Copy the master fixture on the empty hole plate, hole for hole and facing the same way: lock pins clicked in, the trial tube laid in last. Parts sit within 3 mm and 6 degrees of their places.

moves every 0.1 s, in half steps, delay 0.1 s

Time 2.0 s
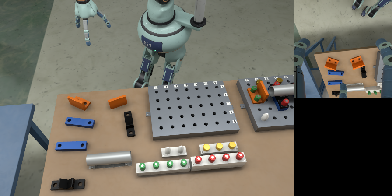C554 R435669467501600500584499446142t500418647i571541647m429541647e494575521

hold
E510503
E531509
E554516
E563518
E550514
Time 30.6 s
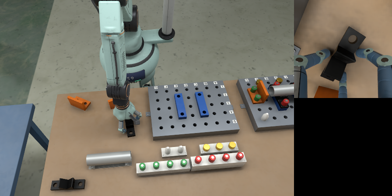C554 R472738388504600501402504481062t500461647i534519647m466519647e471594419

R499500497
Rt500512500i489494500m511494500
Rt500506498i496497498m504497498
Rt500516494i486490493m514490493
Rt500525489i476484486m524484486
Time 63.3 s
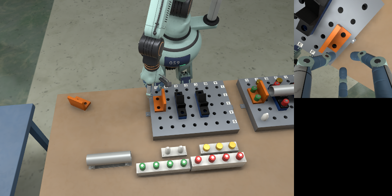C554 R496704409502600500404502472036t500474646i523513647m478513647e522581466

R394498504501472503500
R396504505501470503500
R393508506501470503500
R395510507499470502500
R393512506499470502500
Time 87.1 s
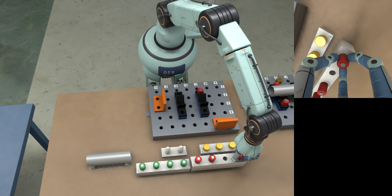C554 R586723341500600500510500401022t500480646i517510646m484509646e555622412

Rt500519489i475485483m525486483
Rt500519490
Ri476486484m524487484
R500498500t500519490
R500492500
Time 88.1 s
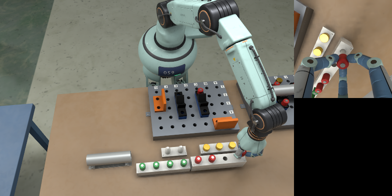C554 R586711341500600500510500401018t500482645i515509644m486508644e554616415

R478424531
R462436555
R451450576
R444464583
R441472584
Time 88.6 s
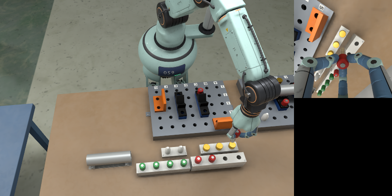C554 R575696357500600500510500401018t500482645i515509644m486508644e545595430

R440480586
R441486589
R439488592
R440492590
R438496589
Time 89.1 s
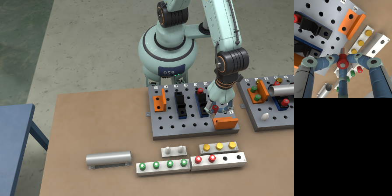C554 R558692380501600500510499401018t500482645i515509644m486508644e535580449

R438498589i477485483
R439500588
R441506589
R441512589
R441516584
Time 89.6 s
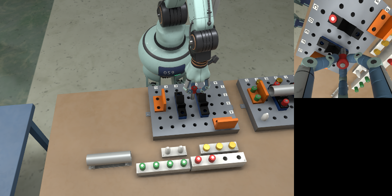C554 R541693405501600500510500401018t500482645i515508644m486508644e528573469

R451528571
R462540555
R480544528
R493538508
R500522500
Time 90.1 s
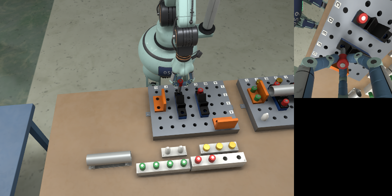C554 R532703417501600500510500401018t500482645i515508644m486508644e527573471

R500506500
hold
hold
R501506498503500499500
R502514497505500498500
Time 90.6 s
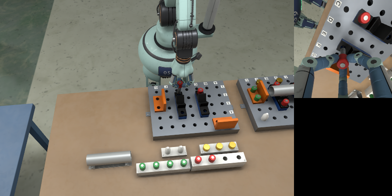C554 R532704417501600501510501401018t500482645i515508644m486508644e527573469

R501518498
R500518500
R500520500
R500522500
R500524500
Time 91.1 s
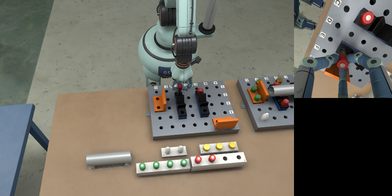C554 R532710416501600503510503401018t500482645i515508644m486508644e528575462

R500522500
R500522500
R500524500
R500526500
R500528500
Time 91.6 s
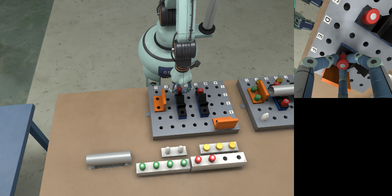C554 R532715416501600503510503401018t500482645i515508644m486508644e528577457

R500528500
R500528500
R500524500
R500520500
hold
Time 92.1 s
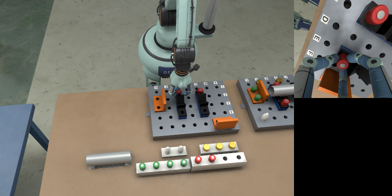C554 R532720416501600503510503401018t500482644i515508644m486508644e529579452

Ri476487484m523487484
hold
hold
R500504500
R500498500
R500496500
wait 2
R500498500t500510495i487493493m512493493
Rt500501500i499500500m501500500
Rt500498500i502501500m498501500
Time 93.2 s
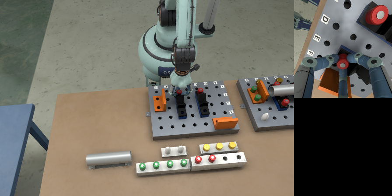C554 R532719416501600503510503401020t500481645i516509644m485509644e529578452

Rt500496500i503502500m497502500
hold
hold
Rt500498501i502501501m497502501
Rt500497501i503502501m496502501
R500490500t500497501i504502502m495502502
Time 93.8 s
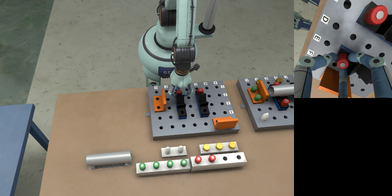C554 R532719416501600503510503401030t500476646i520511645m481511645e529578453

R500470500t500497501m496502502
R504456481500504500500i502501501
R508454449500512500500
R510464421500516500500i501501500
R512478406499518502500
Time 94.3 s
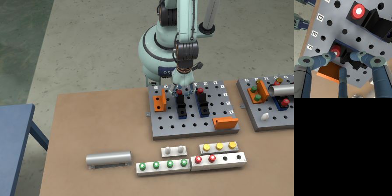C554 R534709406501600502503502400037t500473647i523513646m477513647e529577456

R515488400499518502500
R514492398498518499500
R514498398498518499500
R514502398497518501500
R515504400497518501500
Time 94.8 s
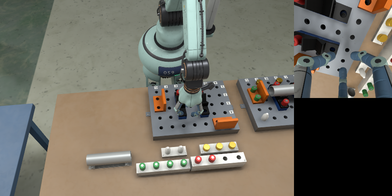C554 R538707378500600502485502401037t500473647i523514646m477513647e531585440

R515506400497518501500
R514510398497518501500
R513512399497518501500
R514518402497518501500
R514526402497518501500
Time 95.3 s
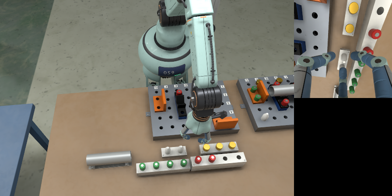C554 R543710351500600501468501405037t500473647i523514646m477513647e534600422

R510536416497516501500
R507544442497512498500
R505546471497508498500
R501544489
R501530498
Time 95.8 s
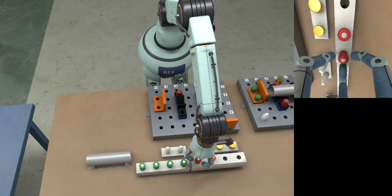C554 R545721337500600501459501409037t500473647i523514646m477513647e535614411

R500514500
R500502500
hold
hold
Rt500510500i491495500m505497500
R499502502
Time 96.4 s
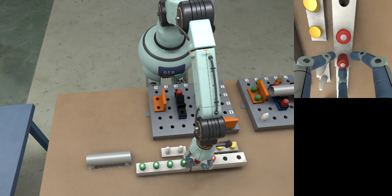C554 R545723337500600500459500409037t500474647i523514646m477513647e535615411

Rt500505500i496497500m505497500
Rt500501500i497498500m505497500
R500500500t500503498i496497498m504498498
Rt500508497i491495496m507496496
Rt500510496i488493494m510495494
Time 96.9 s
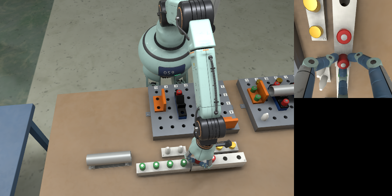C554 R545723337500600500459500409022t500481646i517510647m483509647e535615411

Rm510494495
hold
Rt500507497m509495496
R500498500
R500492500i490494495
R500474500
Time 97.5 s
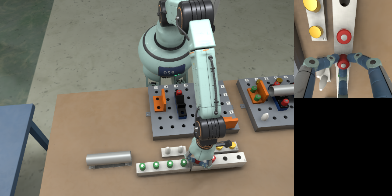C554 R545723337500600500459500409020t500483646i516510646m484509646e535615411

R500458500
R500444500
R501436503t500508496i489493494m510495495
R505432519501508503500t500509496i488492493m511494494
R511432541502516501500t500510495i486492492m512493493
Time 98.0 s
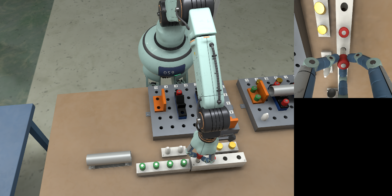C554 R546708339500600500457500410020t500483646i515509646m484509646e535607417

R519446568500520500500
R524458589500524500500t500511495m513493493
R526470597500524500500i485491492
R529478599501524498500i485491491m514492493
R528484601503526499500
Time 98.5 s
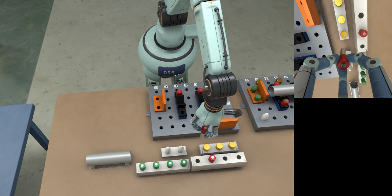C554 R551697362500600499439499421019t500483646i515509646m484509646e536589435

R527488602503526499500
R528494601503526499500m514493493
R528502598503526499500
R524514584501522498500
R518528563500516500500
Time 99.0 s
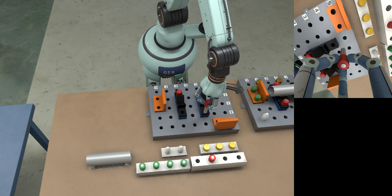C554 R558697389500600499422499438019t500483646i515509646m484509646e535579453

R510536535502510501500
R505536512
R502522501
hold
hold
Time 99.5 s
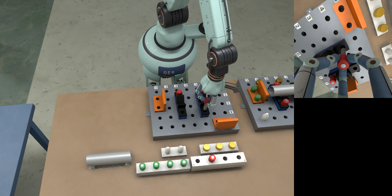C554 R559704394499600500419499442019t500483646i515509646m484509646e537580451

R500506500500500496500
R500514500
R500518500501500498500
R500518500501500498500
R500520500
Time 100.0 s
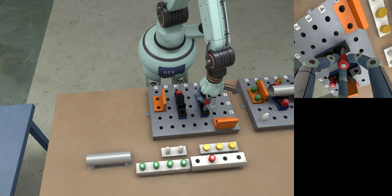C554 R559707394502600501419502442019t500483646i515509646m484509646e537581449

R500524500
R500524500
R498522499
R498522499
R500524500t500512495i485491492
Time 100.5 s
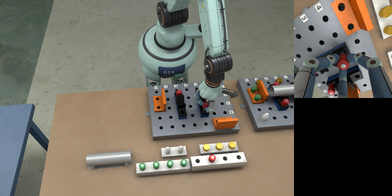C554 R559713394502600501419502442019t500483646i515509646m484509646e538583444

R500524500
R499530502
R500532500
R500528500
R499524502
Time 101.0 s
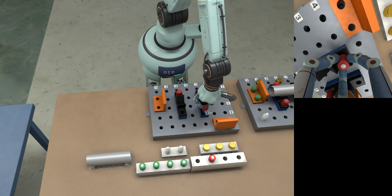C554 R559719394502600501419502442019t500483646i515509646m484509645e539586441

R499520502
R500514500
hold
hold
R500504500
R500496500t500513494i484491491m514494493
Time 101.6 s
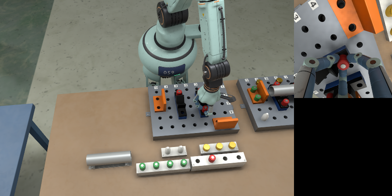C554 R559720394502600501419502442019t500483646i515509646m484509645e540586440

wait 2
Rt500512494i485491492
hold
Rt500509496i489493495m510495496
Rt500503499i496498498m504498499
Rt500499500i501500500m499500500
Rt500497500i503501500m497502500
Rt500495500i504502500m496503500
Rt500491500i507504500m493504500
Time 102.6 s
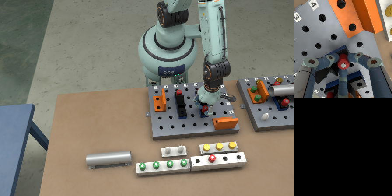C554 R559719394502600501419502442024t500480646i517510646m482510646e540586441

Rt500493500i505503500m496502500
Rt500496500
R499496502
R500480500
R500460496
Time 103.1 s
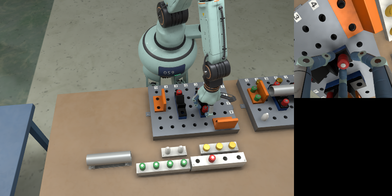C554 R559718394502600501419502442037t500473646i523513646m477513646e539585442

R499452469
R498454439
R498468414501500503500
R498484402
R495496399
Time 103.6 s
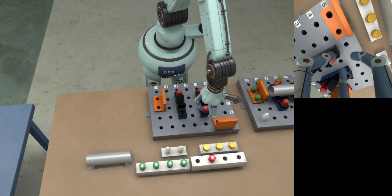C554 R559708379501600501419501441037t500473647i523514646m477513646e539587438

R496502397
R497508400497500501500
R497514400
R498524402
R496534408
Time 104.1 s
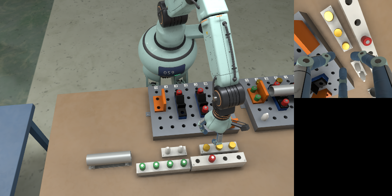C554 R559709351501600501419501441037t500473647i523514646m477513646e540603421

R498546435497500501500
R498552462
R500548484
R500538496
R500520500
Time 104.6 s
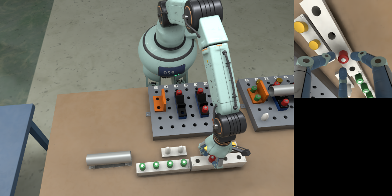C554 R559722339500600500419501441037t500473647i523514646m477513646e542616411

hold
hold
hold
R502502501t500510500i492495500m508495500
R502504501501502503500t500506498i493496498m507496498
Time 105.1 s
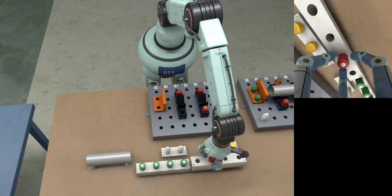C554 R559723339500600500419500441037t500473647i523513646m477513646e542616411

Rt500503500i497498500m502499500
R500502500500500500500t500504501i497498501m503498501
Rt500502501i502501501m502499501
Rt500504500
Rt500505497i492495496m506497496
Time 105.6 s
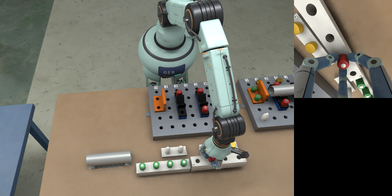C554 R559724339499600500419500442023t500481647i518510647m483509647e542616411

Rt500507496i489493495m509495495
Rt500504498i493496497m505497497
Rt500506497i492496496m507496496
R500496500t500509496i488494494m511494494
R500492500t500510495i487493493m512493493
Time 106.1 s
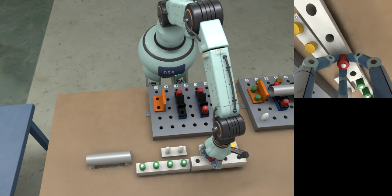C554 R559724339499600500419500442020t500482646i516509646m484509645e542616411

R500476500i487492493
R500458500t500510495i486492493m512492493
R502442501m513492493
R500434504t500512494i484490491m515491492
R491432520t500514493i482489489m518490490
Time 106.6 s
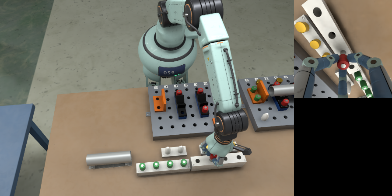C554 R559713339500600500419500442019t500483646i516509645m485508645e541610415

R482434540t500516492i480488488m520489488
R473444565
R465458583m519489489
R459470594t500515492
R458478596
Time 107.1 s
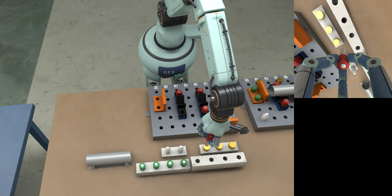C554 R552699354500600499419499442019t500483645i515509645m485508645e536592431

R457484597
R457488597
R457494597t500515493i481489489m518490489
R459500594
R466514582
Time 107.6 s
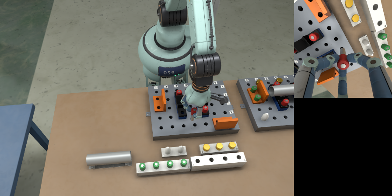C554 R539696381500600499419499442019t500483645i515509645m485508645e530579451

R475528561
R486536533
R494534510
R500522500
Rt500514493i482489489m517490490
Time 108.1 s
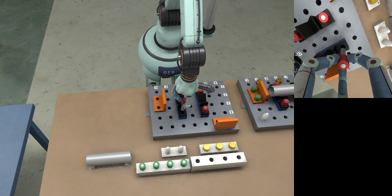C554 R534703392500600500419500442019t500483646i515509645m485508645e529579452

hold
hold
R498506499
R498514499499500497500
R498518499
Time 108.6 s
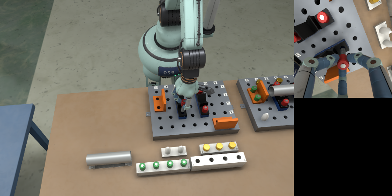C554 R534705392500600500419500442019t500483646i515509645m485508645e529579451

R500518500
R499522502
R500524500
R500522500
R500522500
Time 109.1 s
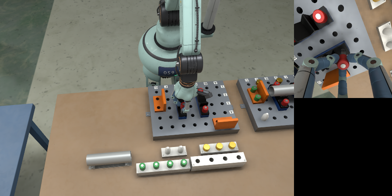C554 R534711392501600500419501442019t500483646i515509645m485508645e529581446

R500522500
R500524500
R500524500
R500528500
R500530500t499515493i481488489m518490490
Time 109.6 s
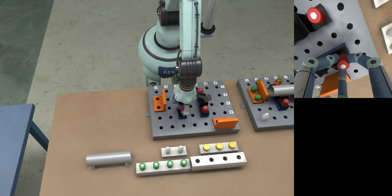C554 R534716392501600500419500442018t500483645i515509645m485508645e529583443

R500528500
R500524500
R500520500
hold
hold
